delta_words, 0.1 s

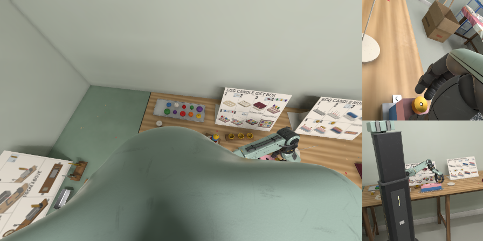R 605 781 112, -1 100 0, 73 0 -68, 38, tips 19 27 149, 31 83 150, 8 84 150, -13 49 75. Base. Camera 1684, 0 90 44, 100 0 0

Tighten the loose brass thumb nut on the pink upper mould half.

R left 1 down 1 near 1 tipaway 1 ccw 17 close 2t500503500i500500500m500500500r500499504 B500500500
